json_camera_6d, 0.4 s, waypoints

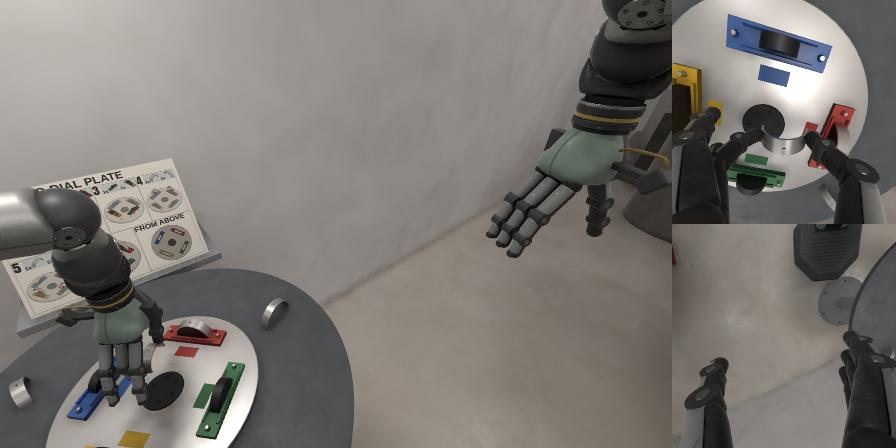R 308 11 425, 0 84 54, -98 10 -15, 126, tips 0 -75 145, 23 74 147, 0 74 147, -23 74 147. L -345 239 549, 1 83 56, -5 -56 83, 47, tips 0 33 145, 23 -77 145, 0 -31 147, -23 -78 145. Base. Camera 584, 0 -84 -55
{"right": {"position": [0.308, 0.011, 0.425], "rotation": [0.177, 0.528, -0.831, -0.984, 0.098, -0.148], "gripper": 0.126, "thumb": [0.000, -0.075, 0.145], "index": [0.023, 0.074, 0.147], "middle": [0.000, 0.074, 0.147], "ring": [-0.023, 0.074, 0.147]}, "left": {"position": [-0.345, 0.239, 0.549], "rotation": [-0.999, 0.037, -0.037, -0.051, -0.559, 0.828], "gripper": 0.047, "thumb": [0.000, 0.033, 0.145], "index": [0.023, -0.077, 0.145], "middle": [0.000, -0.031, 0.147], "ring": [-0.023, -0.078, 0.145]}, "base": [0.000, 0.000, 0.000]}

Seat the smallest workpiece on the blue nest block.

{"right": {"position": [0.308, 0.011, 0.425], "rotation": [0.177, 0.528, -0.831, -0.984, 0.099, -0.147], "gripper": 0.126, "thumb": [0.000, -0.075, 0.145], "index": [0.023, 0.074, 0.147], "middle": [0.000, 0.074, 0.147], "ring": [-0.023, 0.074, 0.147]}, "left": {"position": [-0.436, 0.257, 0.536], "rotation": [-0.996, -0.047, 0.069, 0.084, -0.557, 0.826], "gripper": 0.032, "thumb": [0.000, 0.023, 0.143], "index": [0.023, -0.077, 0.145], "middle": [0.000, -0.016, 0.143], "ring": [-0.023, -0.078, 0.145]}, "base": [0.000, 0.000, 0.000]}
